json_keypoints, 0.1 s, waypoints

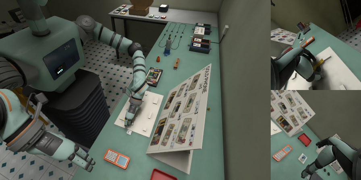R 437 -326 267, 0 0 -100, 100 0 0, 81, tips 13 -10 103, 18 89 104, 3 90 105. L 447 -56 1, -14 -8 -99, -14 99 -6, 12, tips 14 -22 90, 14 -57 91, 6 -37 62. Base. Camera 627 -355 629, -27 62 -74, 93 38 -2
{"right": {"points": [437.2, -326.1, 387.4, 386.7, -325.6, 267.4, 487.3, -325.7, 267.3], "thumb": [12.6, -10.3, 103.3], "index": [17.8, 89.0, 104.3], "middle": [3.4, 89.6, 105.3]}, "left": {"points": [464.1, -46.0, 119.5, 444.5, -40.3, 0.2, 449.0, -72.0, 2.3], "thumb": [14.4, -22.0, 90.3], "index": [14.4, -56.6, 91.5], "middle": [5.6, -36.7, 62.2]}, "base": [0.0, 0.0, 0.000]}

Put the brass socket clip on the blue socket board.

{"right": {"points": [437.1, -325.2, 387.5, 386.7, -324.9, 267.6, 487.3, -325.0, 267.5]}, "left": {"points": [464.3, -46.2, 119.0, 444.9, -40.6, -0.4, 449.3, -72.0, 1.7], "thumb": [14.4, -23.4, 90.4], "index": [14.4, -55.1, 91.5], "middle": [5.6, -35.8, 61.4]}, "base": [0.1, 0.7, 0.001]}
